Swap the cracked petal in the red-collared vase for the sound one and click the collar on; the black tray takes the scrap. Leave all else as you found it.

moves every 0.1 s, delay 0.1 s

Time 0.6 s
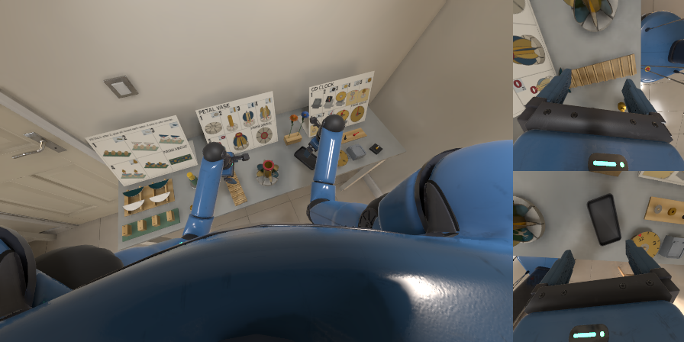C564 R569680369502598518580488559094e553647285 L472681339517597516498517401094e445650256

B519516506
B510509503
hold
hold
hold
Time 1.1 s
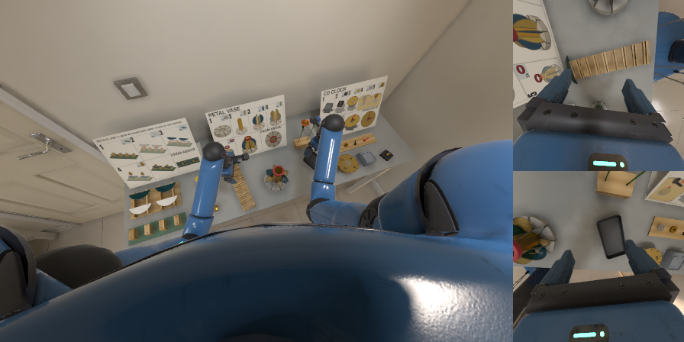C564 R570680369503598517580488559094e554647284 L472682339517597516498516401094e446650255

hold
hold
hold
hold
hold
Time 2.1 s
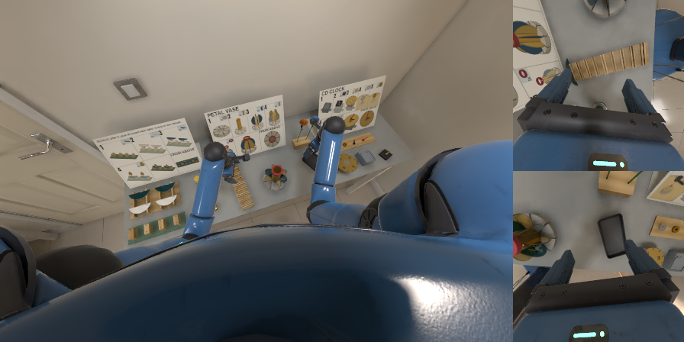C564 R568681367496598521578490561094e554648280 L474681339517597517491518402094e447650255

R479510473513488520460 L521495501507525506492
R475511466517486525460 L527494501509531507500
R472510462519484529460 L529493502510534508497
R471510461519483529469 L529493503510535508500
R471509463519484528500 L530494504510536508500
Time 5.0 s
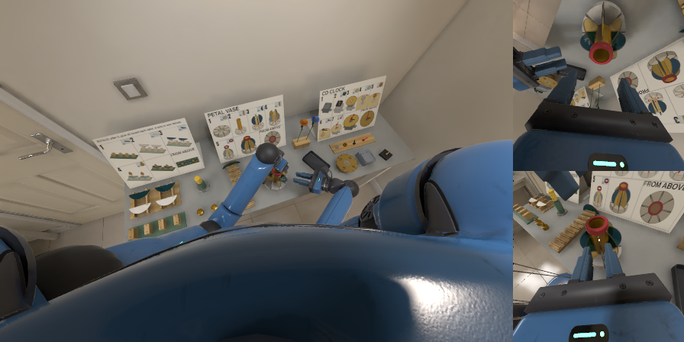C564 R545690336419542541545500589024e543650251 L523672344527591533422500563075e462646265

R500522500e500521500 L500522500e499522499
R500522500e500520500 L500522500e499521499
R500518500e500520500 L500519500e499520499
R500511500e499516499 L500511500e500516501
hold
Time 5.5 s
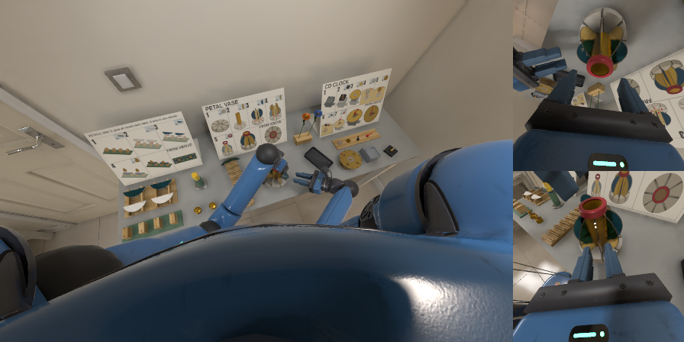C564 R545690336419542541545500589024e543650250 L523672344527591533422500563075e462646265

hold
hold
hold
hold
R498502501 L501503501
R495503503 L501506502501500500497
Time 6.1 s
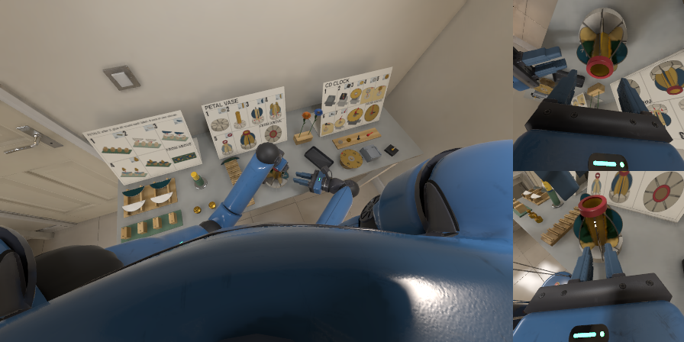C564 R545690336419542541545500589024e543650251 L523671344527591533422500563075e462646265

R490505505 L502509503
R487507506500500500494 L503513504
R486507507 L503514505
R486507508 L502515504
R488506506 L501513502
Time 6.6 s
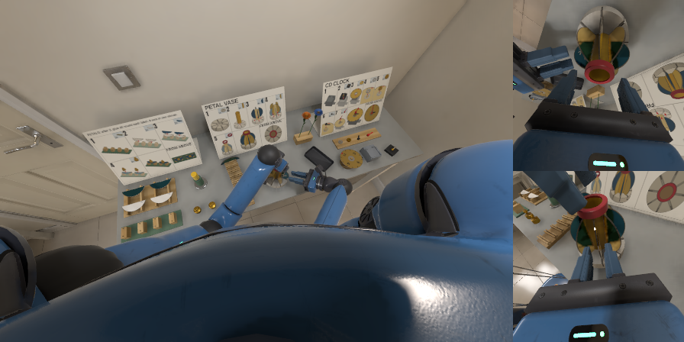C564 R538693339419542541545500589024e544650250 L524678346527590533422500563075e462645265

R491505504 L501510500
R494503502 L501506500500500500497
R497501502 L500503500
hold
R500500500
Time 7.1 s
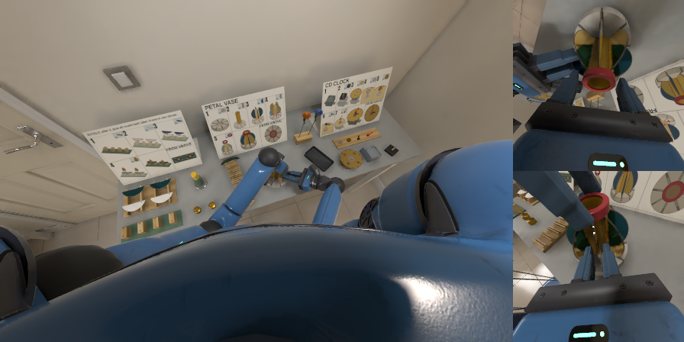C564 R535695341419542541545500589018e545650250 L525682347527590533422500563069e462646265

R500500500500500500482 L500500500500500500478
hold
hold
hold
hold
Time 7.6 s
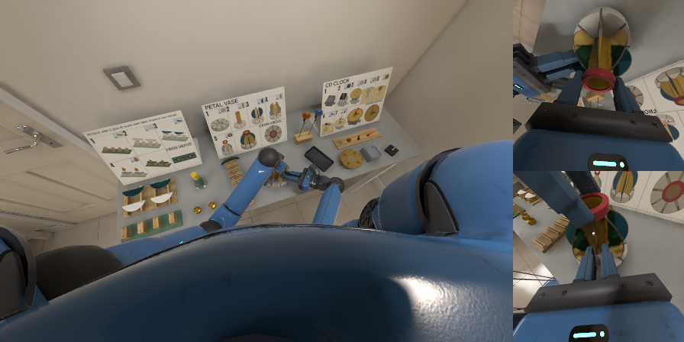C564 R535695341419542541545500589002e545650250 L524682347527590534422500563057e462646265

hold
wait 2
L500498499
L500496499
L500493500
L500491500
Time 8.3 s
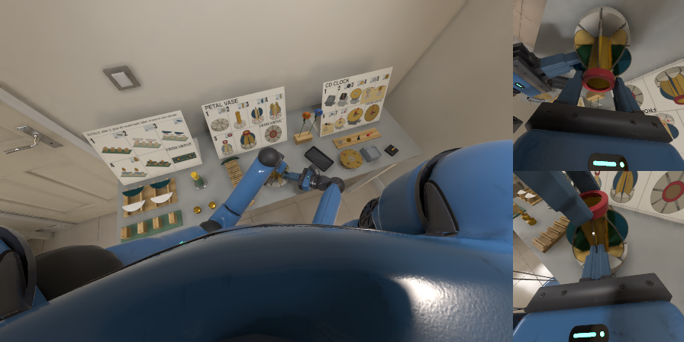C564 R535695341419542541545500589001e545650250 L524681346527590533422500563057e462646265

L497488498
L493488495
R500499499 L484491489
R500498499 L475494483
R500495499 L467496478
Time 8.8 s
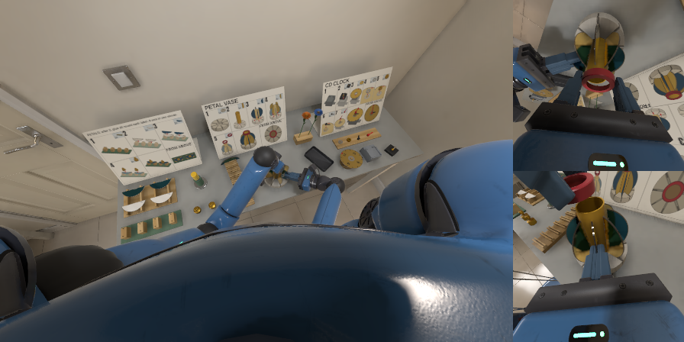C564 R535695341419542541545500589001e544650249 L518675342527590534422500563057e457647260

R501491499 L462496475
R503488498 L460497474
R507486496 L461498474
R513487494 L466498477
R518489492500500499500 L472498482
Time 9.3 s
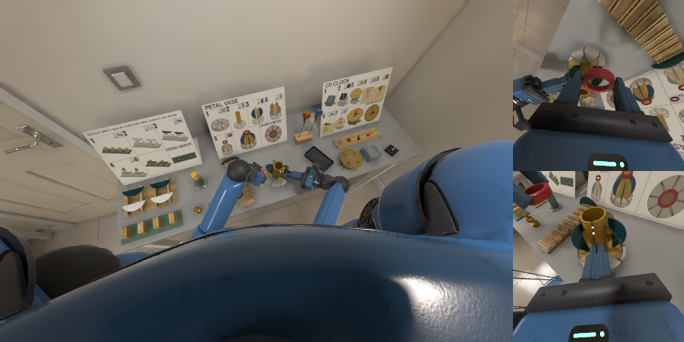C564 R538689339419542541545500589001e544650249 L497674328527590534422500563057e445651244

R521491495499501496500 L482499488
R523493500498503492500 L490500494
R523497509496506485500 L496500498
R523500517495508479500
R523501522494510475500
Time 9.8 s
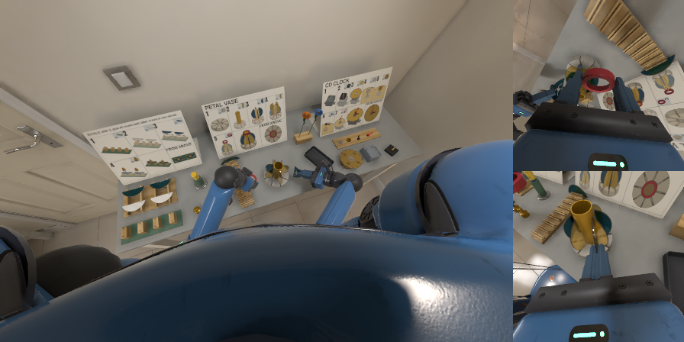C564 R551686342434561544552494585001e544650250 L491673324527590533422500563057e442651239

R524502525494511473500
R524503526494511472500
R525505525494512472500
R525506524494512472500 L500500500
R525506525494511471500
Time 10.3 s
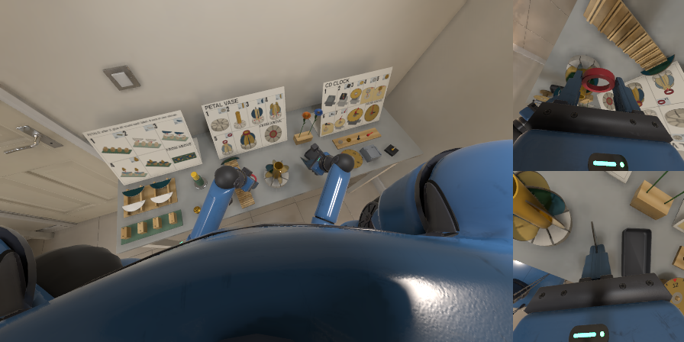C564 R564688356485589544561473575001e549651255 L491673324527590533422500563057e442651239

R526507524494511471500
R526509523494512472500
R525510523494512472500
R524510522493511472500
R522511520494510474500
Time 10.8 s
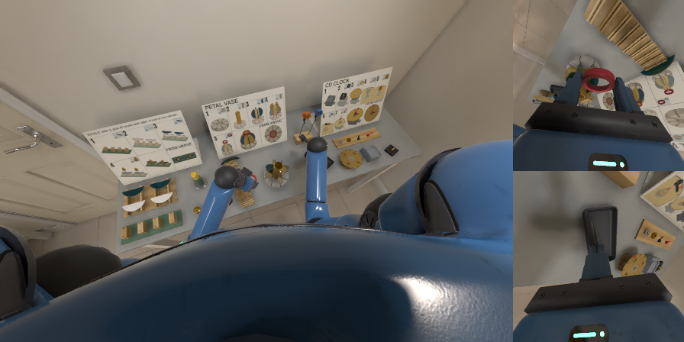C564 R578693369542585530555449567001e550650272 L491673324527590534422500563057e442651239

R518512517495509478500
R513512511496507484500
R508510506497504490500
R504507502
R501504500500500499500
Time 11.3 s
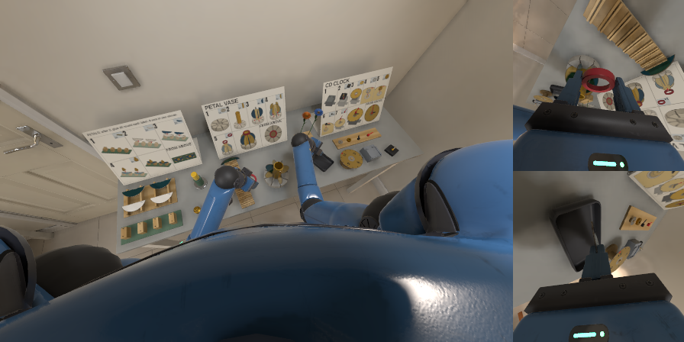C564 R585698375566572520547440565001e549647284 L491673324527590533422500563057e443651239

hold
R500501499
hold
hold
R500503500
R500506500
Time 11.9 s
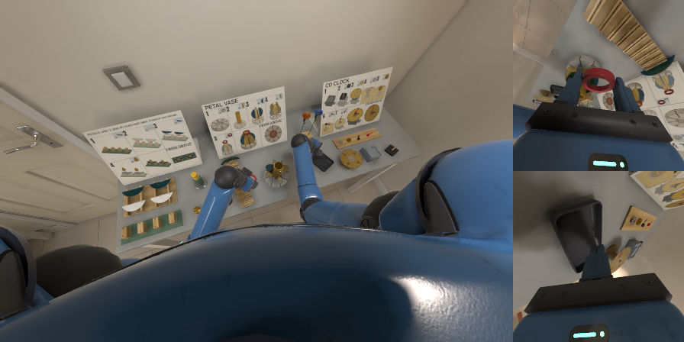C564 R585699375566572520546439565001e549647284 L491673324527590533422500563057e443651239

R500510500
R500514500500501500500
R500514501
R500512501
R500508500
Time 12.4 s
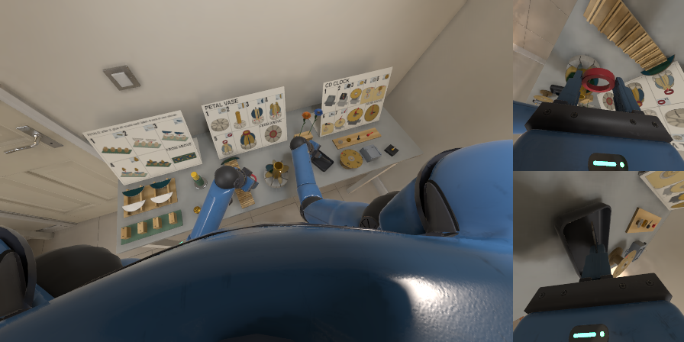C564 R585706375566572519547439564001e549647286 L491673324527590533422500563057e442651239

R500505500500500500514
hold
hold
hold
hold
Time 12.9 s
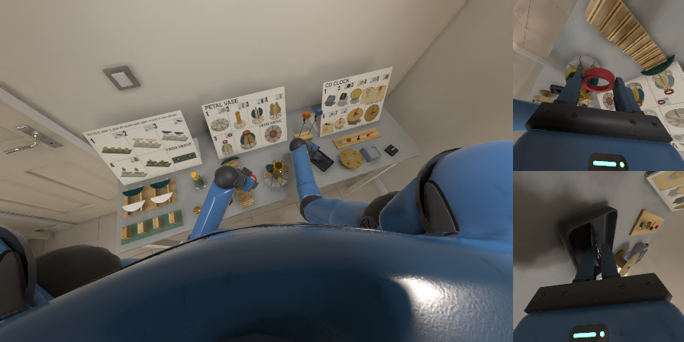C564 R585708376566572519547440564015e549646287 L491673324527590533422500563057e442651239

hold
R498496499
R496492499
R493486498
R490480497
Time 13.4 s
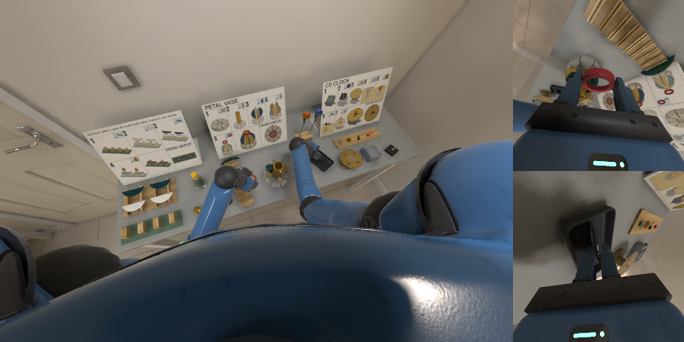C564 R583704375566572519547440564015e548647285 L491673324527590533422500563057e442651239

R484479498499498502500
R476481500497495505503
R465485503494492508500
R455490505491489511500
R446494506489486514500
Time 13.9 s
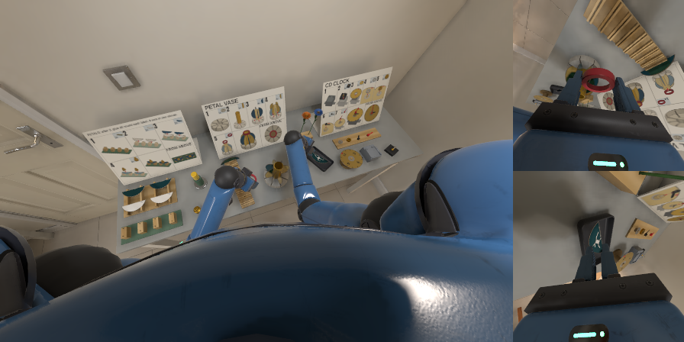C564 R567695376555581520545451575016e546647285 L491673324527590533422500563057e442651239

R441497506489483517503
R438498505489482517500
R438497503489482517500
R437496502490481517500
R437496500490480517500
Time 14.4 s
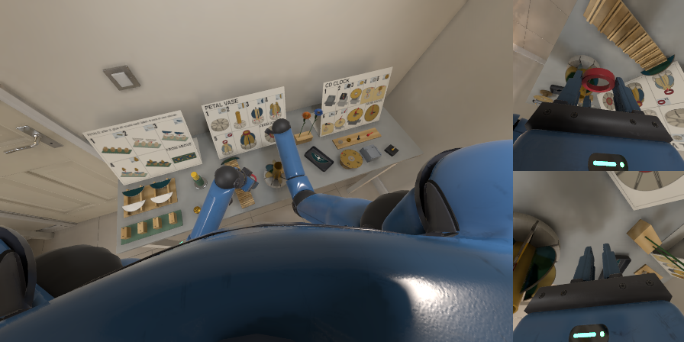C564 R533693378521597515526480594019e541644292 L491673324527590533422500563057e442651239

R437496498491480517503
R437495498492481517500
R438495496492480518500
R438495494493480518500
R439494493494480518500
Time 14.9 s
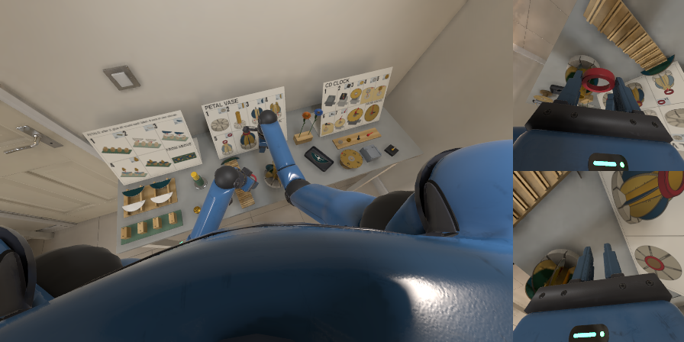C564 R498691375486599501491498600022e534639300 L491673324527590533422500563057e442651239

R440494493494480517500
R446497493495483516500
R454500492496486514500
R468505494497490510500
R480509496499494506500
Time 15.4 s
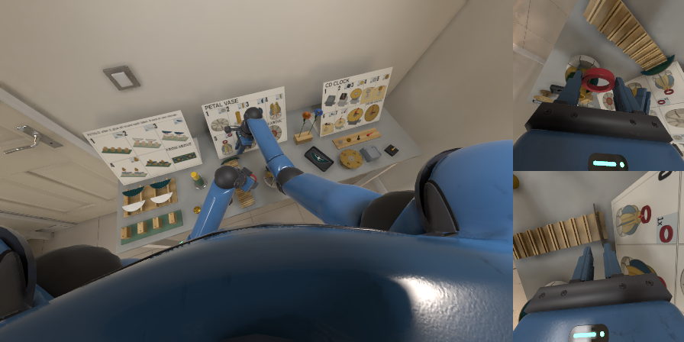C564 R471690371463592484462501592022e527633308 L491673324527590533422500563057e443651239

R490510497
R496507499500500501500
R499504500
hold
hold
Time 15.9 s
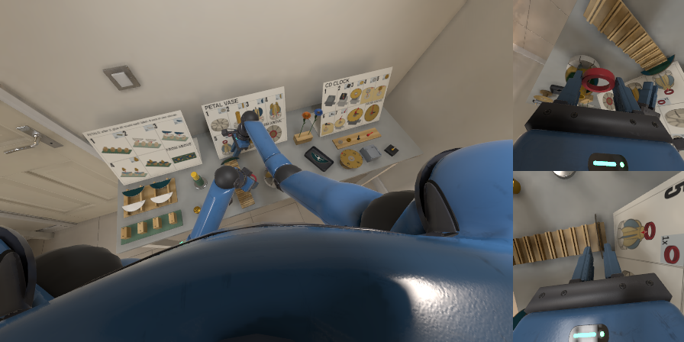C564 R468694371461591483460500592022e526632309 L491673324527590533422500563057e443651239

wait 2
R499502499
R497506499
R495510499
R494514499500500500496
R494516498
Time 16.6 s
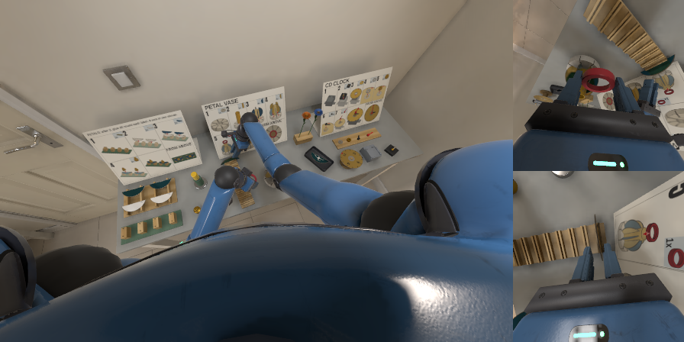C564 R467697370461591483460500592022e524631310 L491673324527590533422500563057e442651239

R494515498
R494513498
R495510498
R497506498
R499503499
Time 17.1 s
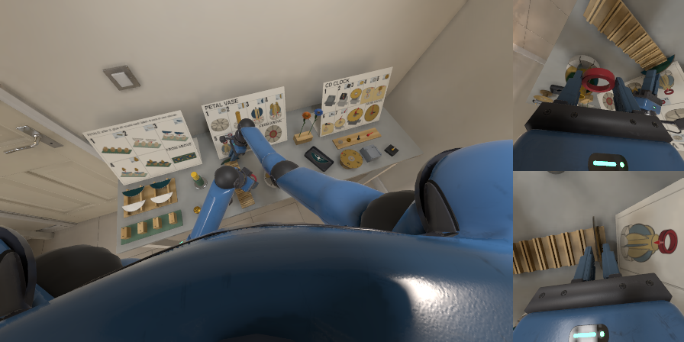C564 R464705369461591483460500592018e522629311 L491673324527590533422500563057e443651239

hold
hold
R500500500500500500482
hold
hold
R500499500
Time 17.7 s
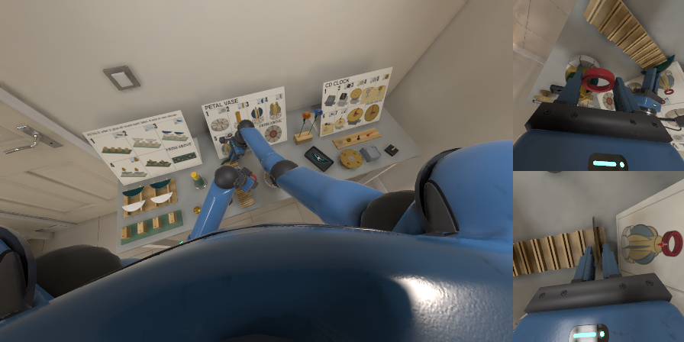C564 R464705369461591483460500592011e522629311 L491673324527590533422500563057e443651239

hold
hold
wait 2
R500497500
R500494500
R501489500500500501500
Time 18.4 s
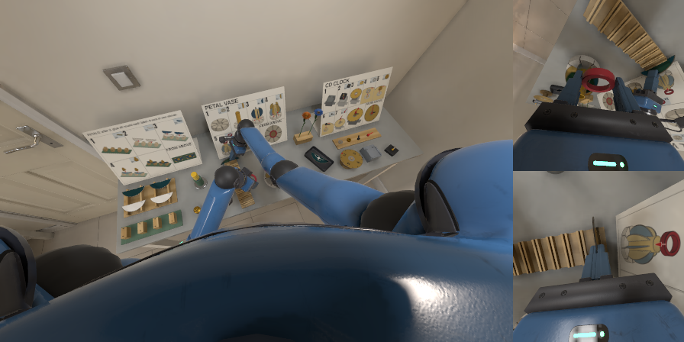C564 R464704369461591483460500592001e522629311 L491673324527590533422500563057e443651239

R504485500501498502500
R510483502504494504500
R517483503508490506500
R527484503512486509500
R534485503515482511500
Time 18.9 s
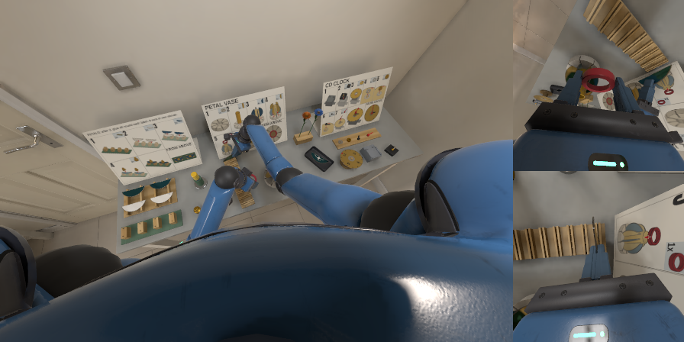C564 R472695370455588488448485584001e530636304 L491673324527590533422500563057e443651239

R537486502518480511500
R538485500520480510500
R540484498521481509500
R540483498522482507500
R540481498524483505500
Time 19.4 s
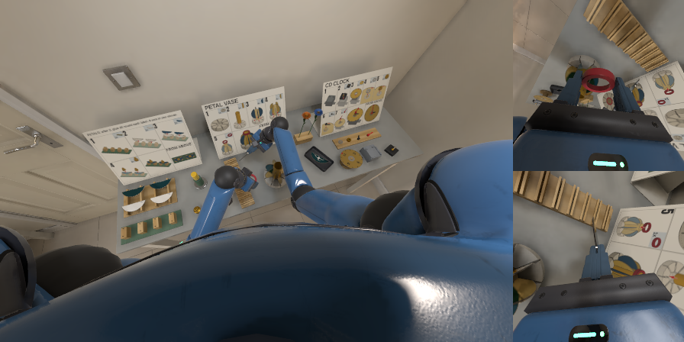C564 R493686371441581502429448547001e543644291 L491673324527590533422500563057e442651239

R541480499525483504500
R540479499525484503500
R540478499525485502500
R540478499526485500500
R540478498526486498500
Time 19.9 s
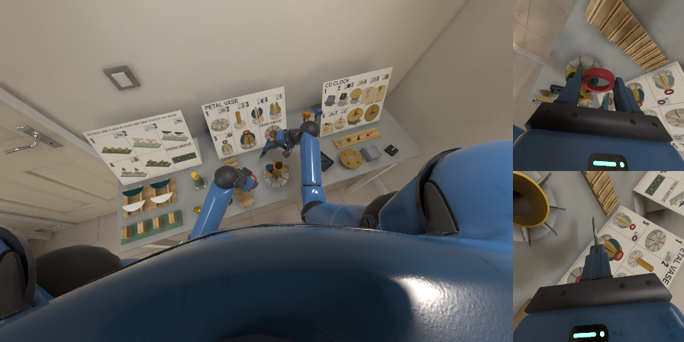C564 R516674370434572521425434494001e551648280 L491673324527590533422500563057e442651239

R540481495526487497500
R540485492526487496500
R540491487525486494500
R539498482524486493500
R537507476523486494500
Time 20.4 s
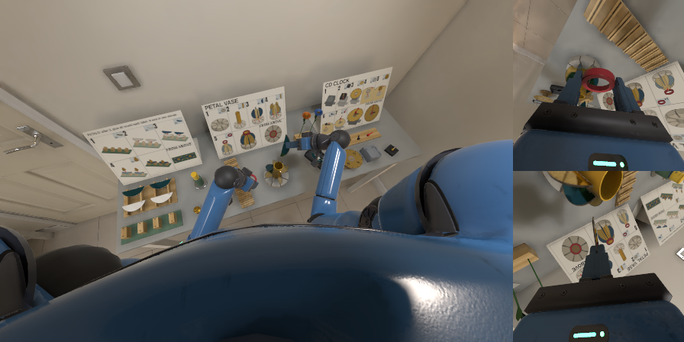C564 R538667364432564537429456446001e553650269 L491673324527590533422500563057e442651239

R533514470521486494500
R524521465519486496500
R515525461519486498500
R505526460519486500500
R497524463517487501500
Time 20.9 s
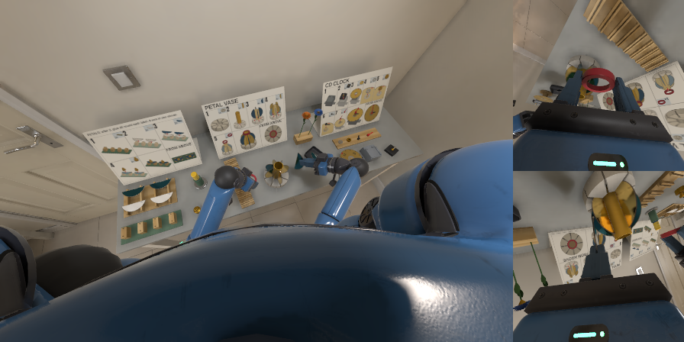C564 R550678344425552541446487417001e547651255 L491673324527590533422500563057e442651239

R491519472514491502500
R489514482510494503500
R491508491505496502500
R494503498502498500500
R497501500
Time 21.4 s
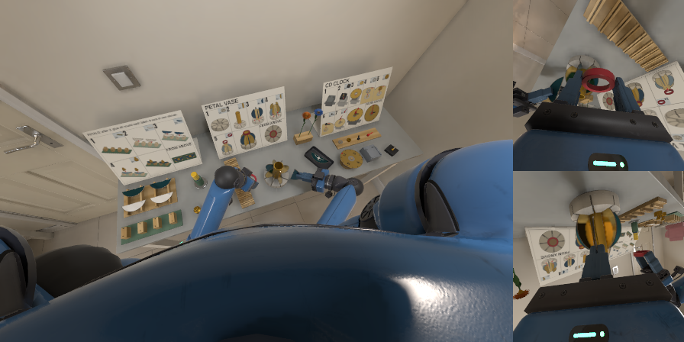C564 R546684336419542540455500411001e543650250 L491673324527590533422500563057e443651239

hold
R500500500
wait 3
R497501502
R494502503
R489503505
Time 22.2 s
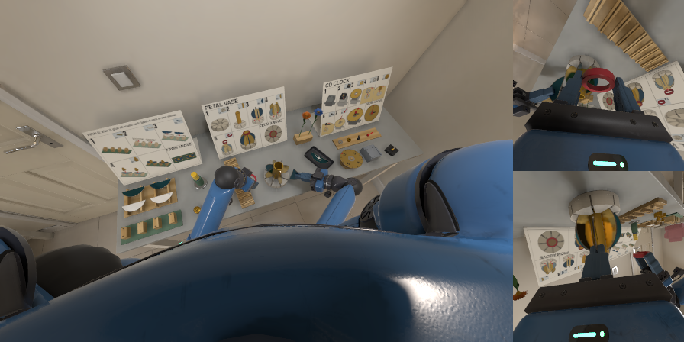C564 R544685336419543540455500411001e543650250 L491673324527590533422500563057e442651239

R485505508500501500500
R484506509
R485507507
R489507505
R493507504
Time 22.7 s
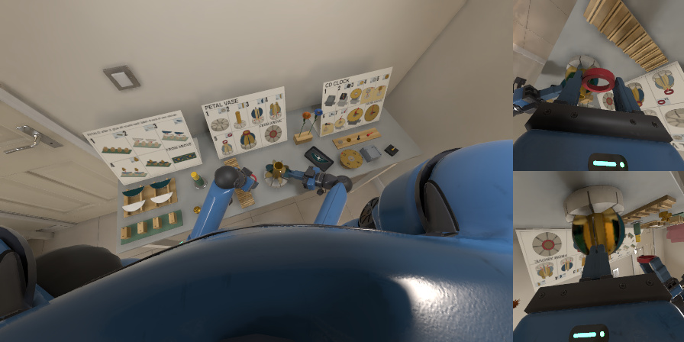C564 R536688340419543541455500411001e544650248 L491673324527590533422500563057e443651239

R496507502
R498507501
R500508500
R500508500
R500508500
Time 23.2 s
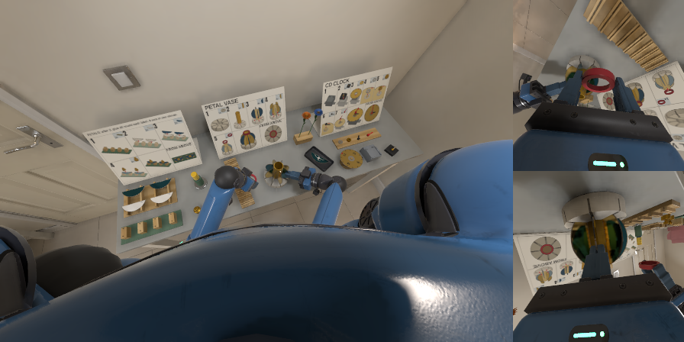C564 R535693341419543541455500411001e544650249 L491673324527590533422500563057e442651239

R500507500
R500504500
R500502500
hold
R501501500500500500500
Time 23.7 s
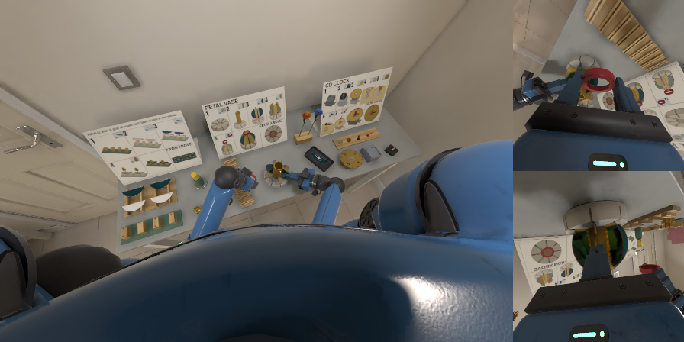C564 R535695341419542541455500411001e545650250 L491673324527590534422500563057e443651239

hold
hold
R500501500500500499523
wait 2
R501501500 L500500500
hold
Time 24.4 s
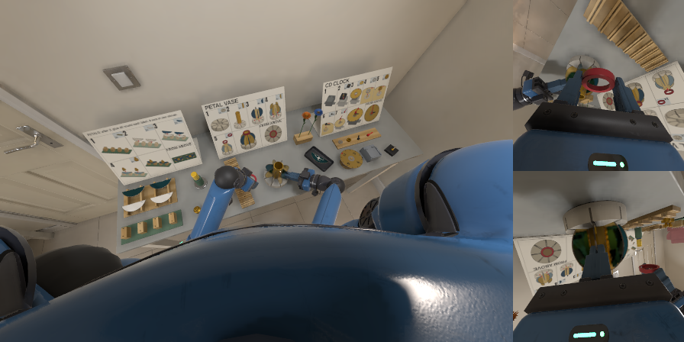C564 R535695341419542541455500411013e545650250 L491673324527590533422500563057e442651239

hold
R501499499 L501500500
R503498498 L502500501
R507495496500500500508 L507500505
R512492494 L515500510
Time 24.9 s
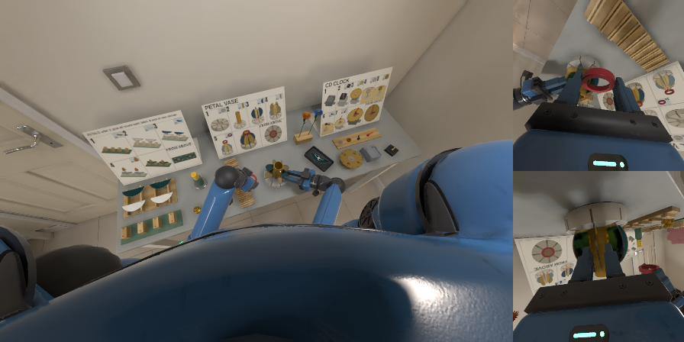C564 R536695341419542541455500411024e544650250 L492673325527590533422500563057e443651240

R516488492500500500516 L524501516
R517483492 L532502522
R515481493 L538502525
R512482494 L540501526
R508487495 L538502525500500500500
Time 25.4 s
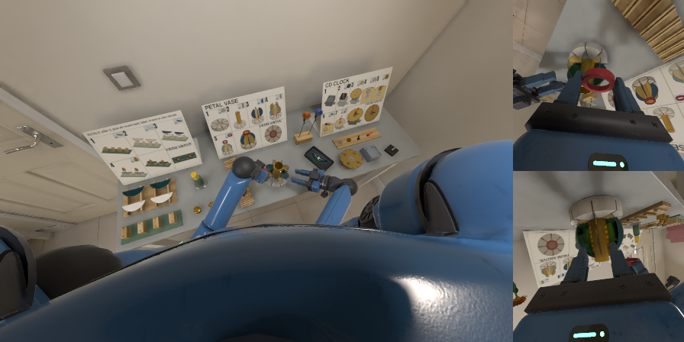C564 R544686336419542541455500411040e543650250 L508675336526591533422500563057e453649255

R504493497 L536502524
R501496499 L529503519
R500498500 L520503513
L511503507
hold
